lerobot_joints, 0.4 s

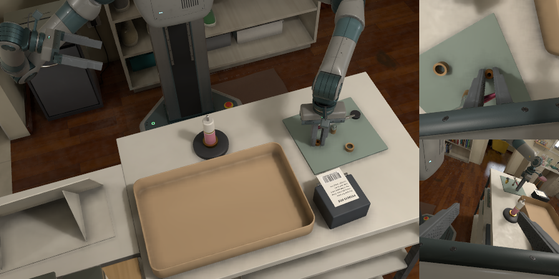R joints 7 55 37 132 -49 92 -41, 347 -300 1155, 13 89 -44, 97 -4 22, 128. L joints 91 41 -101 79 -87 80 25, 700 316 903, 0 0 -100, -22 -97 0, 18. Torso joints 705. Base. Camera 1557 -156 2189, -60 9 -80, 24 97 -8
{"right_j1.pos": 7.4, "right_j2.pos": 54.8, "right_j3.pos": 36.9, "right_j4.pos": 132.3, "right_j5.pos": -48.8, "right_j6.pos": 91.8, "right_j7.pos": -40.8, "right_grip.pos": 100, "left_j1.pos": 91.0, "left_j2.pos": 41.0, "left_j3.pos": -100.9, "left_j4.pos": 79.3, "left_j5.pos": -87.3, "left_j6.pos": 79.8, "left_j7.pos": 25.1, "left_grip.pos": 14, "t1.pos": 704.9, "forward.pos": 0.0, "left.pos": 0.0, "turn_left.pos": 0.0}

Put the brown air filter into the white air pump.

{"right_j1.pos": 7.4, "right_j2.pos": 54.7, "right_j3.pos": 37.0, "right_j4.pos": 132.3, "right_j5.pos": -48.7, "right_j6.pos": 91.8, "right_j7.pos": -40.8, "right_grip.pos": 100, "left_j1.pos": 94.1, "left_j2.pos": 40.4, "left_j3.pos": -99.9, "left_j4.pos": 79.3, "left_j5.pos": -85.5, "left_j6.pos": 83.2, "left_j7.pos": 24.0, "left_grip.pos": 0, "t1.pos": 705.0, "forward.pos": 0.1, "left.pos": 0.0, "turn_left.pos": 0.0}
